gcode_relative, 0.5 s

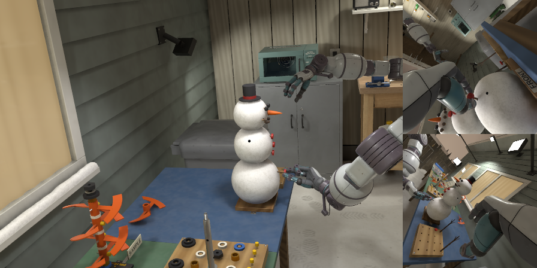R 718 -344 356, 46 32 -83, 33 80 49, 78, tips 21 9 153, 30 107 154, 6 107 154. L 705 118 130, 97 4 24, 0 98 -18, 7, tips 22 -38 153, 24 -76 155, 9 -56 79. Base. Camera 484 1828 914, 31 -90 -32, -95 -30 -10

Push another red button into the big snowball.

T1 G91 G1 X0.0 Y0.0 Z0.0 A0.0 B0.0 C0.0 S78.0
T2 G91 G1 X8.0 Y-0.5 Z-0.6 A0.0 B0.0 C0.0 S0.0
